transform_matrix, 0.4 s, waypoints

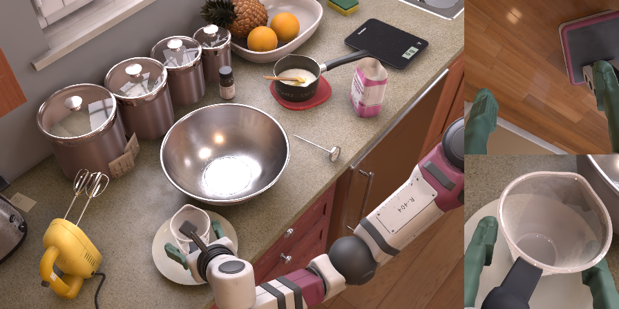R 578 -268 46, 27 -79 -56, -95 -32 0, 88. L 271 288 144, 0 0 -100, 0 -100 0, 100. Camera 546 265 923, -7 -64 -76, -98 18 -6
right matrix: 0.177 -0.947 0.267 0.578 -0.527 -0.320 -0.787 -0.268 0.831 -0.002 -0.556 0.046; gripper: 0.088
left matrix: 1.000 0.000 0.000 0.271 0.000 -1.000 0.000 0.288 0.000 0.000 -1.000 0.144; gripper: 0.100

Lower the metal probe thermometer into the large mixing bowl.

right matrix: 0.176 -0.947 0.267 0.574 -0.527 -0.320 -0.787 -0.257 0.831 -0.002 -0.556 0.058
left matrix: 1.000 0.000 0.000 0.271 0.000 -1.000 0.000 0.287 0.000 0.000 -1.000 0.144
